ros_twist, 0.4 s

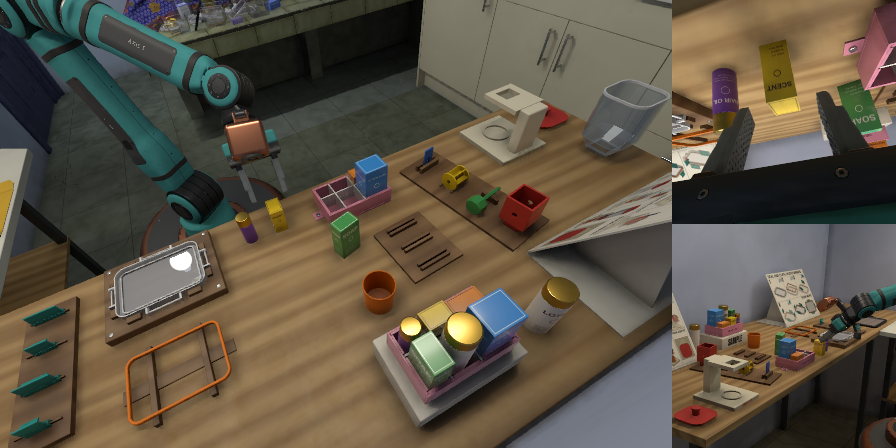R 455 182 881, 67 -5 -74, 8 100 0, 59. Camera 1004 114 1361, -61 24 -76, 46 88 -10

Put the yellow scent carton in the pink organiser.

twist: {linear: {x: 0.045, y: -0.004, z: -0.042}, angular: {x: 0.00, y: 0.01, z: 0.00}}
gripper: {position: 0.059}
